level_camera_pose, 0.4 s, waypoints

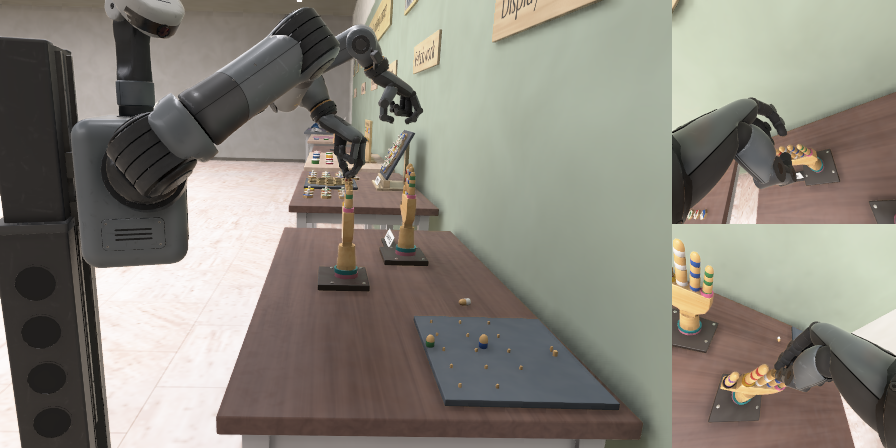R 33 144 1151, -1 100 1, 93 2 -37, 0, tips 17 43 123, 24 54 125, 6 51 124, -13 42 61. L 162 33 1273, 0 100 0, -95 0 -32, 14, tips 17 -25 107, 26 -68 110, 6 -44 75, -13 -40 67. Base. Camera 1156, 1 23 97, 100 -3 0
R508536538499600501593502463000t500500500i500500500m500500500r500500500 L540508568500600500405500468014t500500500i500500500m500500500r500500500 B500500500

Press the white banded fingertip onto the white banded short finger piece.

R508535538t500503499i500499500m500499500
